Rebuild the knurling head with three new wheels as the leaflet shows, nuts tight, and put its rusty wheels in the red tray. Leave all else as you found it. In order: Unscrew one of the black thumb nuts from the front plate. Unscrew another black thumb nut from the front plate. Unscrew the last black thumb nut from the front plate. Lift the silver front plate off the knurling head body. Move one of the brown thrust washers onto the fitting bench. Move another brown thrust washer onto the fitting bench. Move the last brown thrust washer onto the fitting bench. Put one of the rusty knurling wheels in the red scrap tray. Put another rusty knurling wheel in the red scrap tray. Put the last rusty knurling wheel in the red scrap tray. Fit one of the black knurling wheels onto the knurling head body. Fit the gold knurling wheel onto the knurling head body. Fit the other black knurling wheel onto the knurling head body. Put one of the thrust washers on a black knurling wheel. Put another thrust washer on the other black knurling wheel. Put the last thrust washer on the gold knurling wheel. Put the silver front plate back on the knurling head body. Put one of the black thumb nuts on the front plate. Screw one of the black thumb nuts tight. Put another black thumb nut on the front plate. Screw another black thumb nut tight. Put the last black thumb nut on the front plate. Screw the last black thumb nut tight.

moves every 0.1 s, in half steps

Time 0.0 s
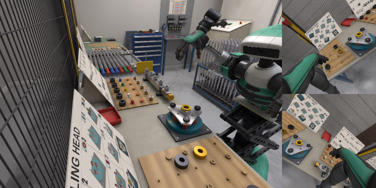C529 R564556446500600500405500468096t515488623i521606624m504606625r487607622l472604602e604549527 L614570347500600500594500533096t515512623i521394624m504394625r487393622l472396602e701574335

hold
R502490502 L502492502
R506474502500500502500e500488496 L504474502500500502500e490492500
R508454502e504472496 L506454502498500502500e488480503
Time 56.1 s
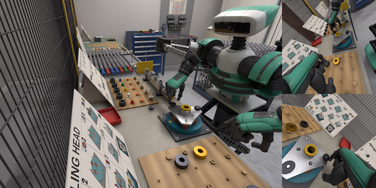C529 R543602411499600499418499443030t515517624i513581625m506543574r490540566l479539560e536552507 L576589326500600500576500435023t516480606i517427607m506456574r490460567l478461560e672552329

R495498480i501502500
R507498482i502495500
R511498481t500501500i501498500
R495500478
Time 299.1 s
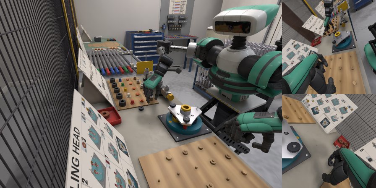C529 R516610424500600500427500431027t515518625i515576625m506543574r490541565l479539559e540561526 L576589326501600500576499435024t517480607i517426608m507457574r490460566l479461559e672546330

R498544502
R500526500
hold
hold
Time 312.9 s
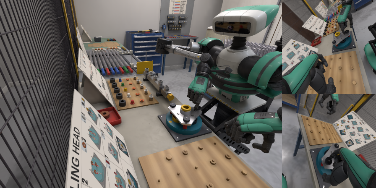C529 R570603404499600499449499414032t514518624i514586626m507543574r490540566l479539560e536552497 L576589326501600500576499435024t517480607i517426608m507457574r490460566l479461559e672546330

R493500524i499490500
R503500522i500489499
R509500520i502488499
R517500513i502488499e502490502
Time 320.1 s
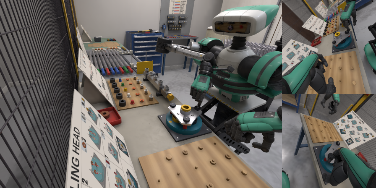C529 R576603408499600499449498414024t514518624i516570625m507543574r490540566l479539560e536551498 L576589326501600500576499435024t517480607i517426608m507457574r490460566l479461559e672546330

R510502490i500508501
R507500488i500509501
R505500486i499510501
R501500486
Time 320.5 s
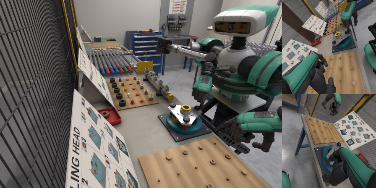C529 R577603406499600499449499414025t514518624i516573625m507543574r490540566l479539560e536551495 L576589326501600500576499435024t517480607i517426608m507457574r490460566l479461559e672546330

R497502486i499510500
R495502484i499510500
R495502482i499512500
R493502482i498513501
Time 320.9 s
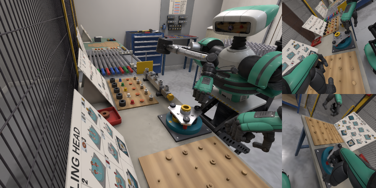C529 R578603404499600499449499414025t514518624i516573625m507543574r490540566l479539560e537551493 L577588326501600500576499435024t517480607i517426608m507457574r490460566l479461559e672546330

R489500484i498513501
R487500487i498510500
R490500490i498504500
R492500492i498502500
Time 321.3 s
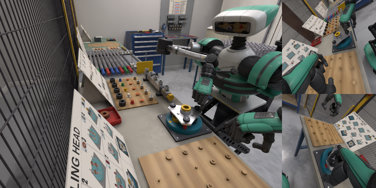C529 R576603401499600499449499414032t514518624i514585626m507543574r490540566l479539560e537551492 L576589326501600500576499435024t517480607i517426608m507457574r490460566l479461559e672546330

R492500494i499498500
R490500494i501493500
R488500497i501492500e500494506
R488500501
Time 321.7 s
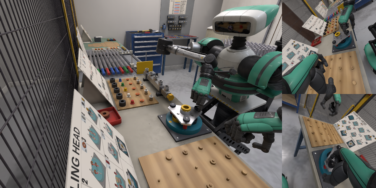C529 R574603400499600499449499414029t514518624i515579626m507543574r490540566l479539560e537551492 L576589326501600500576499435024t517480607i517426608m507457574r490460566l479461559e672546330

R488500507i501495499
R488500509i500496499
R486500511i499496499
R487500513i498495499
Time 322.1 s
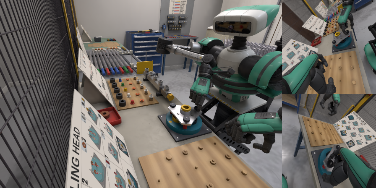C529 R572603401499600499450499414029t514518624i517580626m507543574r490540566l479539560e536551494 L577589326501600500576500435024t517480607i517426608m507457574r490460566l479461559e672546330

R485500515i498494499
R485500517i498492499
R502500502500502500500i498490499
R506500498i497488499
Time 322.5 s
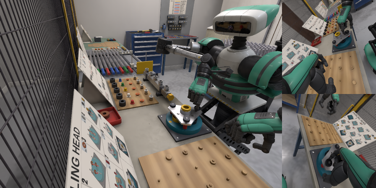C529 R571603402499600499449499414030t514518624i515582625m507543574r490540566l479539560e536552496 L576589326501600500576500435024t517480607i517426608m507457574r490460566l479461559e672546330

Ri499487499
Ri501486499
Ri502486499
Ri502486499
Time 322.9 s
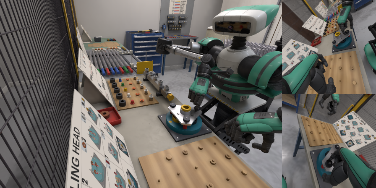C529 R571603401499600499449498414029t514518624i513580625m507543574r490540566l479539560e536552495 L576589326501600500576499435024t517480607i517426608m507457574r490460566l479461559e672546330

R504500500i502485499
R499500482
R495500474502500500500t501501500i502493499
R491498484i501499500
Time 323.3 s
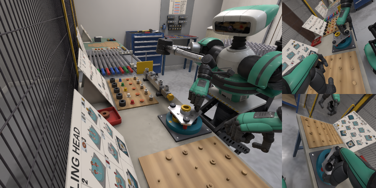C529 R570604398499600500449499414024t515518624i515570625m507543574r490540566l479539560e537552492 L576589326501600500576499435024t517480607i517426608m507457574r490460566l479461559e672546330

R488498499500484502500
R492500504500444500500i500504501
R498500504500410500500i500499500e495514556
R498500502500398500500t500504500i501494499r500500499l500500499e496508548
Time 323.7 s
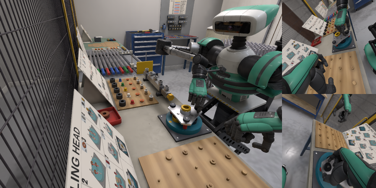C529 R569603398498600500488500401025t515519624i515574625m507543574r490540566l479539560e536554498 L576589326501600500576499435024t517480607i517426608m507457574r490460566l479461559e672546330

R500498498498404500500t500510499i501489498m500500497r500500497l500500497
R500498496498438498500t500501500i500502500m500500501r500499500l501500500
R500498498498472498500r500500501
Rt499496501l500500502
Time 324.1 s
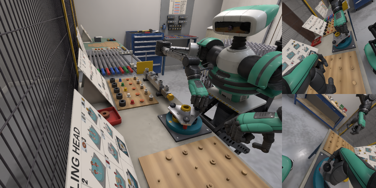C529 R569603398498600499525499403021t515522624i515572625m507543574r490540566l479539559e536556501 L576589326501600500576499435024t517480607i517426608m507457574r490460566l479461559e672546330

Rt500501501i500499501
Rt501508499i501492499m500500499r500500499l500500499
Rt500502500i500498500m500501500r499500500l501500500
Rr499500500
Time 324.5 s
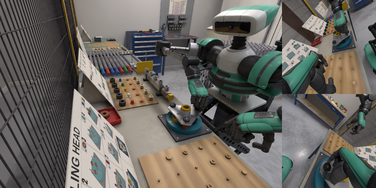C529 R569603398499600499525499403018t516523624i516570625m507544574r490540566l479539559e536557501 L576589326501600500576499435024t517480607i517426608m507457574r490460566l479461559e672546330

Ri499499500r500500501l500500501
Ri500496500
Ri500495500
Ri500496500
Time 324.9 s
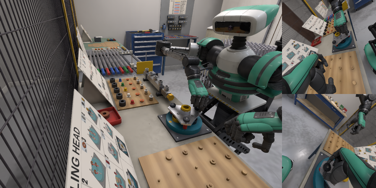C529 R569603398499600499525499403018t515522625i515566625m507544574r490540567l479539560e536557501 L576589326501600500576499435024t517480607i517426608m507457574r490460566l479461559e672546330

Ri500495500
Rt501514497i502488497m500500499r500500498l500500499
Rt502525493i504479492m500500497r500500497l501500497
Rt501517496i502485495r500500497
Ri502485495m500500497r500500497l501500497
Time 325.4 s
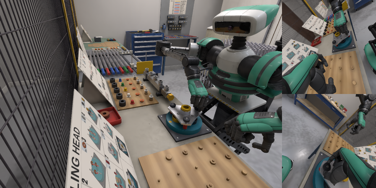C529 R568604398499600499525499403014t515525624i516564625m507544572r490540564l479539557e536557501 L576589326501600500576499435024t517480607i517426608m507457574r490460566l479461559e672546330

Rt501520494i502481493m500500497r500500497
Rt501515496i502486495m500500497r500500497l500500498
Rm500500497r500500497l500500498
Rt502515496m500500497l500501498
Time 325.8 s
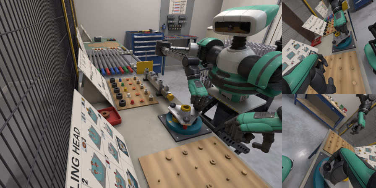C529 R569604398499600499525499403014t515525624i515564625m507544568r490540560l479540555e536557501 L576589326501600500576499435024t517480607i517426608m507457574r490460566l479461559e672546330

Rm500500497r500501497l500501498
hold
Rm500500497r500501498l500501498
R504498500
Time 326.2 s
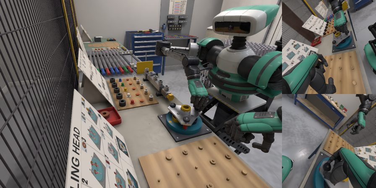C529 R569604398499600499525499403014t515525624i515564625m507544565r490541558l478541552e536557501 L576589326501600500576499435024t517480607i517426608m507457574r490460566l479461559e672546330

hold
Rm499501499r499501499l500501499
Rt502519495i503482494
Rt503523493i504479492r500502499
Rt503526491i504476490
R504498500500512500500t504531488i505471487
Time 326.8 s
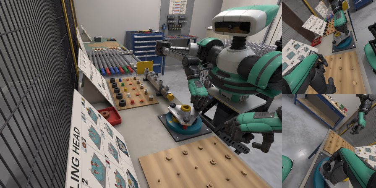C529 R569604398499600499524499403014t515526624i515564625m506545563r490543556l478542551e536557501 L576589326501600500576499435024t517480607i517426608m507457574r490460566l479461559e672546330

R504498500500534500500t504534486i506468485
R504498500500550500500e504470494
R504498500500556500500t507533487
R504498500500558500500t510533487
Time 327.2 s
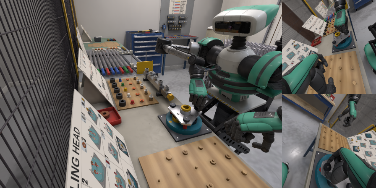C529 R569604398499600499492499400012t510527624i517563625m506545563r490543556l478542551e536552500 L576589326501600500576499435024t517480607i517426608m507457574r490460566l479461559e672546330

R502498500500558500500
R500498500500558500500
R500498500500558500500t513533486
R500498502500560502500e508478456
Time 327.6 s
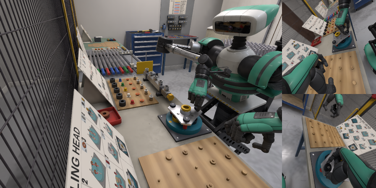C529 R569604398499600499454499411011t508528623i518562625m506545563r490543556l478542551e537550495 L576589326501600500576499435024t517480607i517426608m507457574r490460566l479461559e672546330

R500498502500560502500t516533487i504471486
R500498502500546502500
R502498502500526500500t518533486
R500498502i505472487
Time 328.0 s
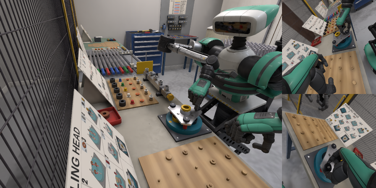C529 R569604398498600499433498426011t508528623i516562624m506545563r490543556l478542551e538547487 L576589326501600500576499435024t517480607i517426608m507457574r490460566l479461559e672546330

Rt519532487i505473488
R500498502500500500500
hold
hold
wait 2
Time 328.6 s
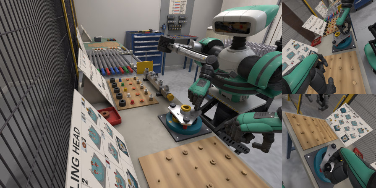C529 R569603398499600499433498426012t512527624i515563625m506545563r490543556l478542551e538547488 L576589326501600500576499435024t517480607i517426608m507457574r490460566l479461559e672546330

Rt516532487i505474489
Rt513524492i503480493
Rt505508498i501493498
Rt500499500i500500499
Rt500499500i500501500
Rt501498500i500501500
Rt501498500i500501500
Rt501494500i500505500m500500502r500499501l500499501
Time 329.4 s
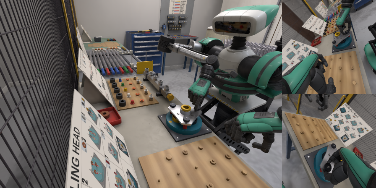C529 R569603398499600499432498426016t511524624i515566625m506545563r490543556l478542551e538547487 L576589326501600500576499435024t517480607i517426608m507457574r490460566l479461559e672546330

Rt502493500i500511500m500501504r500499502l500500503
Rt503495500i500509500m500498507r500498506l500499504
Ri500504500m500498508r500499504l501498506
R500498500t502498501i500502501m500499506
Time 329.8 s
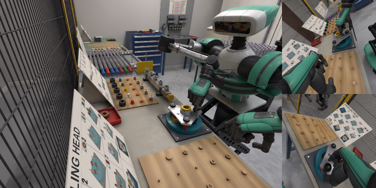C529 R569603398499600499432498426027t514518624i515576625m506543570r490541561l478541555e538547487 L576589326501600500576499435024t517480607i517426608m507457574r490460566l479461559e672546330

R502484500t501492501i500507501m500500504r500498503l500500502
R500466500t501488500i500513500r500498503l500500502
R500444502t500484500i500516500r500499503
R496426506500502500500
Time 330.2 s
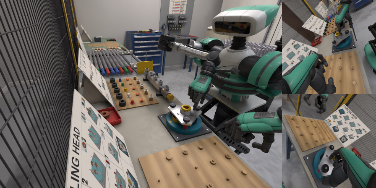C529 R569599398499600499432498426041t515508624i515586626m506543574r490539564l478540558e539545488 L576589326501600500576499435024t517480607i517426608m507457574r490460566l479461559e672546330

R491412520500504500500r500501501e507460526
R480408539500506500500r500501501l501499501
R467426564500508500500
R456454584500508500500
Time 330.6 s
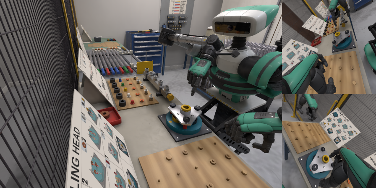C529 R565581405498600498429498429055t515499624i515594626m506543574r490540565l479539560e539538497 L576589326501600500576500435024t517480607i517426608m507457574r490460566l479461559e672546330

R449480599500508500500
R445494603500508500500e508522622
R445500603502508500500e518524623
R449500599502508498500e528526619
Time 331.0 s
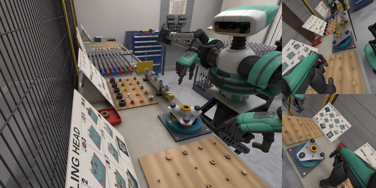C529 R555578425498600498426497433055t515499624i515594626m506543574r490540566l479539560e541542521 L576589326501600500576499435024t517480607i517426608m507457574r490460566l479461559e672546330

R454502588502506498500e533528605
R459500574502506500500
R471500555
R480498537
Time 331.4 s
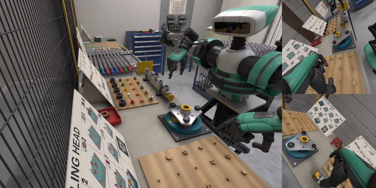C529 R548578439498600499423498436055t515499624i515594626m506543574r490540566l479539560e548547539 L576589326501600500576499435024t517480607i517426608m507457574r490460566l479461559e672546330

R489500521
hold
hold
hold
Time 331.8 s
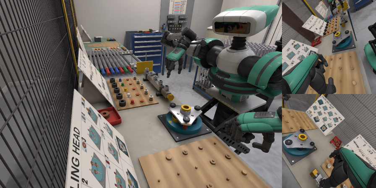C529 R546578443499600499423498436055t515499624i515594626m506543574r490540566l479539560e549549542 L576589326501600500576499435024t517480607i517426608m507457574r490460566l479461559e672546330

hold
hold
R500500500
hold
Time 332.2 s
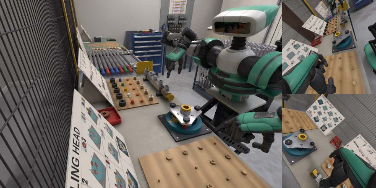C529 R546578443498600499423498436055t515499624i515594626m506543574r490540566l479539560e549549542 L576589326501600500576499435024t517480607i517426608m507457574r490460566l479461559e672546330

hold
hold
hold
hold
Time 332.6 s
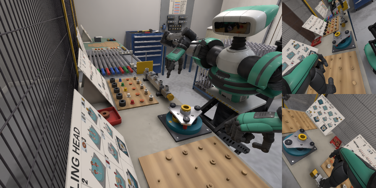C529 R546578443498600499423498436055t515499624i515594626m506543574r490540566l479539560e549549542 L576589326501600500576499435024t517480607i517426608m507457574r490460566l479461559e672546330

done
